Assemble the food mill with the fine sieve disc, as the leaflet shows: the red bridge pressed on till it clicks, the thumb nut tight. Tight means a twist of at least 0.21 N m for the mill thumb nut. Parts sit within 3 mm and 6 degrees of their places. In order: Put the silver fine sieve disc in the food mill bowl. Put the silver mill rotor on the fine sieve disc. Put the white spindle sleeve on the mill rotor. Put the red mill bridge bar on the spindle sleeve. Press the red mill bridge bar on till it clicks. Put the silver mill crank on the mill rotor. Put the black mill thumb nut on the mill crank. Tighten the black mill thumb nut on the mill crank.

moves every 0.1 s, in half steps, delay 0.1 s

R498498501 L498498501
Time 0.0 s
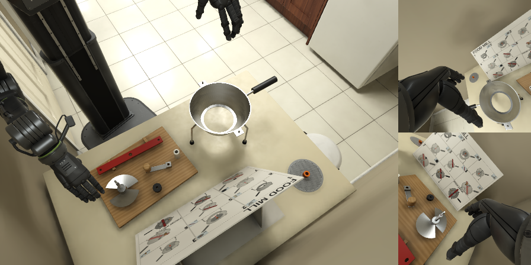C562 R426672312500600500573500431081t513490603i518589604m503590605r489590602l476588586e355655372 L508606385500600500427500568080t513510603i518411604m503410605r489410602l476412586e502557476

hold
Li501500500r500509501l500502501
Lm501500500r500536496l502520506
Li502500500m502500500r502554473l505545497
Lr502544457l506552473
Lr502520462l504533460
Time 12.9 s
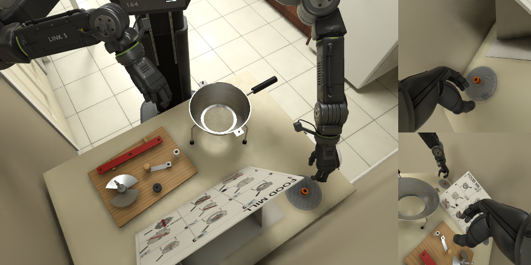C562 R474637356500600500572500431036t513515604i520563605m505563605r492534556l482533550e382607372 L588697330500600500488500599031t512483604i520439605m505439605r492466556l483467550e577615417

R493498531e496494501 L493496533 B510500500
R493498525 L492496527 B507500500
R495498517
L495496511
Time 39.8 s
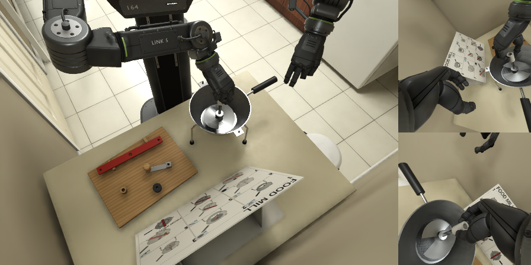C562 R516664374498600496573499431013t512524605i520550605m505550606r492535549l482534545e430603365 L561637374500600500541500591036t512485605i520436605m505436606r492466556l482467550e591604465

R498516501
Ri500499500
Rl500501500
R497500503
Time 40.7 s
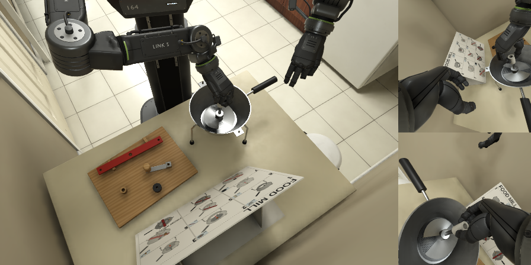C562 R516666374498600496573499431013t512524605i520550605m505550606r492535549l482535544e431605365 L561637374500600500541500591036t512485605i520436605m505436606r492466556l482467550e591604465

R497532503
R497548503e498544501
R497558503e497558503
R497552503e498558506
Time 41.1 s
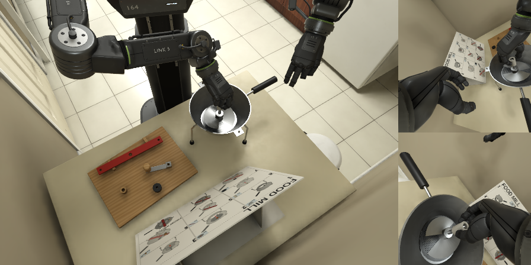C562 R516672374498600496573499432013t512524605i520550605m505550606r492535549l482535544e431608365 L561637374500600500541500591036t512485605i520436605m505436606r492466556l482467550e591604465

R498540501e496542505 L498498501
R498524501e499524504
Re499512502
R497504503
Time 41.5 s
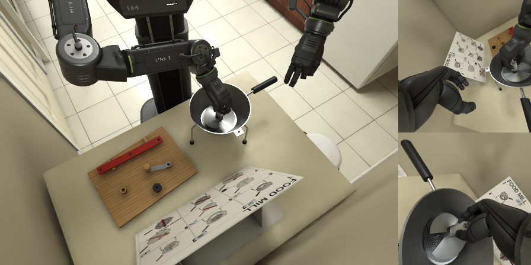C562 R516678374498600496573499431013t512524605i520550605m505550606r492535549l482535544e430615366 L561637374500600500541500591036t512485605i520436605m505436606r492466556l482467550e591604465

hold
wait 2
Rt500504499m500497499
R498498501t500499500i500500501m500499500
Ri500501500m500501500
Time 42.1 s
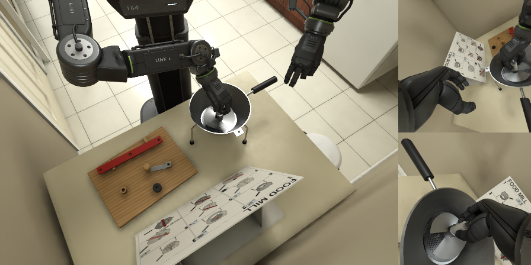C562 R516678374498600496573499431013t513524605i520550605m505550606r492535549l482535544e430616366 L561637374500600500541500591036t512485605i520436605m505436606r492466556l482467550e591605465

Rt500499500i500502500m500502500
R498498501t500498500i500503500m500503500
Rt500497500i500504500m500503500
Rt500493500i500509500m500509500r500500502l500499502
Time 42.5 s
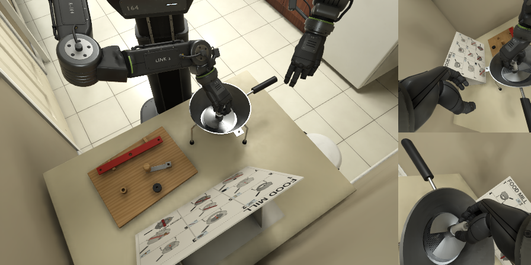C562 R516678374498600496573499431019t513521605i520553606m505554606r492535549l482535544e430616366 L561637374500600500541500591036t512485605i520436605m505436606r492466556l482467550e591605465

Rt500491500i500512500m500512500r500500503
Rt500494500r500500503
Rm500505499r500500503l500500501
Rm500501499l500500501
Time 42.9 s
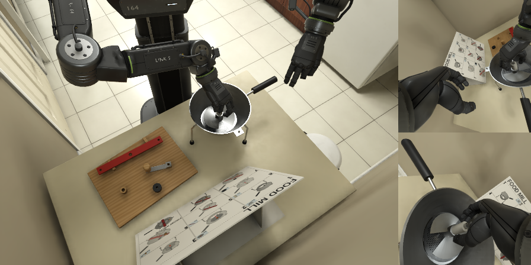C562 R516678374498600496573499431038t512514605i520564606m505565606r492535552l482534546e430616366 L561637374500600500541500591036t512485605i520436605m505436606r492466556l482467550e591605465

Rl500500501
Rr500500501l500500501
Rl500500501
R498498501l500500501
Rr500499501
R498484501r500499502l501499502
R498462501
R494434498e490458491
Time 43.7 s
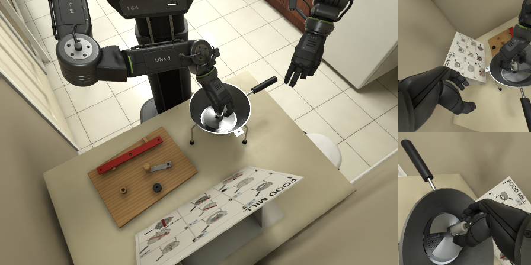C562 R516676374498600495573498431039t512513605i520565606m505565605r492534556l482533550e430615366 L561637374500600500541500591036t512485605i520436605m505436606r492466556l482467550e591605465

R486410492e482438489
R465420476501504498500e463430485
R437456451502506499500 Le500496500
R414498430502510499500
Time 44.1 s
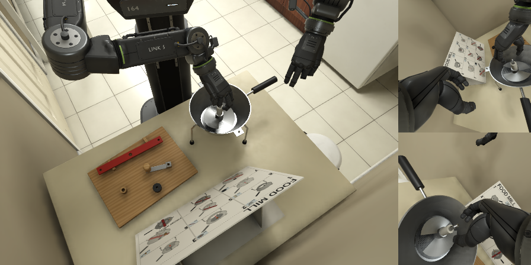C562 R512665371499600496572498430039t512513605i520565606m505565605r492534556l482533550e425605364 L561637374500600500541500591036t512485605i520436605m505436606r492466556l482467550e591605465

R399524418502512499500
R393538416502512499500
R391542415502512499500
R387546423502512501500
